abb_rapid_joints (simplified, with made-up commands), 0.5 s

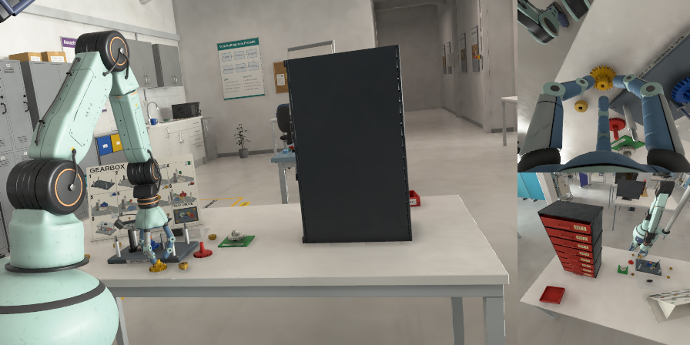R joints -19 24 133 -13 14 1, 300 118 41, 0 0 -100, 86 51 0, 32, tips 0 -24 147, 21 12 147, -21 12 146. Torso joints 205. Base. Camera -524 -1008 472, 75 64 -16, 63 -77 -12
MoveAbsJ [-19.0,24.0,132.6,-13.1,14.2,0.6], v10, fine, tool0;
g_MoveTo 32.2;
Set_thumb [0.0,-24.0,146.7];
Set_index [21.2,11.9,146.7];
Set_middle [-20.9,11.8,146.4];
Set_torso [205.2];
Set_base [0.0,0.0,0.0];

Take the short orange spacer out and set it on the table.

MoveAbsJ [-23.9,19.0,126.2,-9.4,25.8,-17.8], v150, fine, tool0;
Set_index [21.1,11.8,146.8];
Set_middle [-21.4,11.7,146.9];
Set_base [-0.1,-0.1,0.0];
